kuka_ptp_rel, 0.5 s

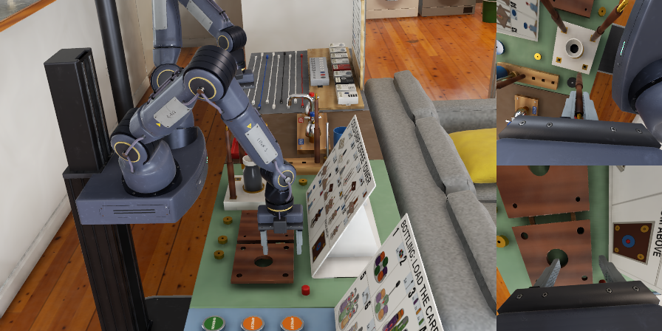R joints 18 44 3 112 -51 28 -59, 410 -280 61, 0 0 -100, 100 -1 0, 75. L joints 10 1 28 135 -25 53 -46, 272 176 264, 0 1 -100, -99 -15 -1, 12. Torso joints 586. Base. Camera 474 -1479 933, -10 88 -46, 99 7 -7

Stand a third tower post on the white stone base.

L: PTP_REL {A1 -3.71, A2 0.17, A3 3.39, A4 4.34, A5 0.85, A6 -1.97, A7 0.53}
L: GRIP(0.0)
